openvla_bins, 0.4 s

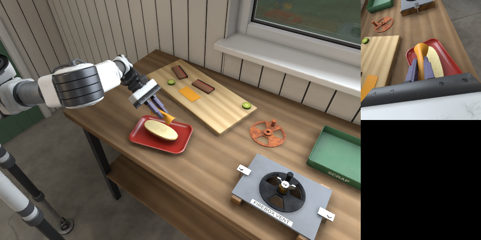R -66 -23 946, 65 75 13, -58 60 -55, 14. Base. Camera 746, -3 -70 -71

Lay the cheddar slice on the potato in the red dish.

120 144 125 129 127 126 33 128 128 128
